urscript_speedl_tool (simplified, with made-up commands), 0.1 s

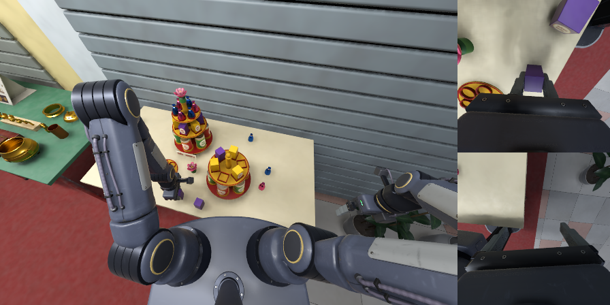R 439 574 134, 0 100 0, 100 0 -7, 110. L -243 756 267, 0 100 0, -3 0 -100, 33. Base. Head 0 56. Camera 794, 0 83 56, 100 0 0

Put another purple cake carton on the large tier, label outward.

right: speedl(in_tool([0.000, 0.000, 0.000, 0.00, 0.00, 0.00]), a=5)
right: rq_move(0)
left: speedl(in_tool([0.003, 0.000, -0.055, 0.00, 0.00, 0.00]), a=5)
left: rq_move(183)
set_base([0.000, 0.000, 0.00])
set_head([0.00, 0.00])
